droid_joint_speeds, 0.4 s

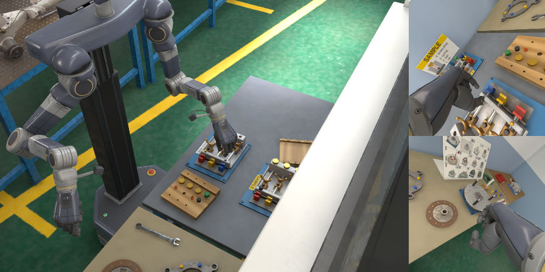R joints 107 53 -78 111 34 -83 39, 356 -521 221, 0 0 -100, 67 -75 0, 10, tips 18 29 106, 18 65 108, 6 43 74, -10 40 66, -21 39 59. L joints 34 12 -51 102 11 -73 -1, 473 101 104, -1 0 -100, -94 35 1, 11, tips 15 -29 124, 15 -66 125, 7 -44 73, -10 -41 65, -21 -39 59. Torso joints 620. Base. Camera 1122 -849 1358, -43 55 -71, 80 60 -2

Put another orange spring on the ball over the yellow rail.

[0.00, 0.00, 0.00, 0.00, 0.00, 0.00, 0.00, 0.89, 0.000, 0.000, 0.000, 0.000, 0.000, 0.000, 0.000, 0.000, 0.000, 0.000, 0.000, 0.000, 0.000, 0.000, 0.000, -0.66, 0.40, -0.14, -0.37, 0.08, 0.15, 0.39, 0.88, 0.000, 0.000, 0.000, 0.000, 0.000, 0.000, -0.002, 0.000, 0.005, 0.000, 0.003, 0.001, 0.000, 0.000, 0.000, 0.000, 0.000, 0.000, 0.000]
